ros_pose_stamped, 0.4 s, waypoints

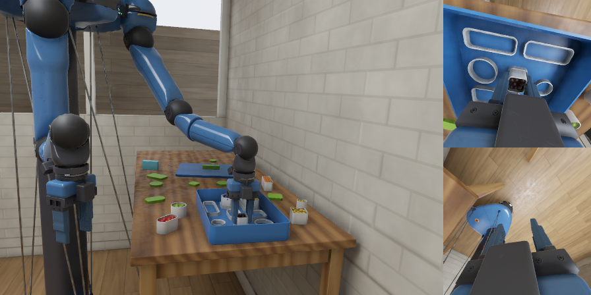R 330 -399 107, 1 0 -100, 0 -100 0, 56. L 598 2 35, 0 0 -100, -85 -53 0, 35. Base. Camera 861 -929 434, -34 92 -18, 94 35 4
right_pose: {position: {x: 0.3297, y: -0.3990, z: 0.1069}, orientation: {x: -1.000, y: -0.001, z: -0.003, w: 0.001}}
right_gripper: {position: 0.0562}
left_pose: {position: {x: 0.5978, y: 0.0021, z: 0.0352}, orientation: {x: -0.874, y: 0.486, z: 0.002, w: 0.001}}
left_gripper: {position: 0.0350}
base: {forward: 0.0000, left: 0.0000, turn_left: 0.000}

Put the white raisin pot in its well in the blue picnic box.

right_pose: {position: {x: 0.3302, y: -0.3990, z: 0.1068}, orientation: {x: -1.000, y: -0.004, z: 0.000, w: 0.000}}
left_pose: {position: {x: 0.5977, y: 0.0021, z: 0.0334}, orientation: {x: -0.875, y: 0.485, z: 0.003, w: 0.002}}
left_gripper: {position: 0.0503}
base: {forward: 0.0000, left: -0.0001, turn_left: -0.001}
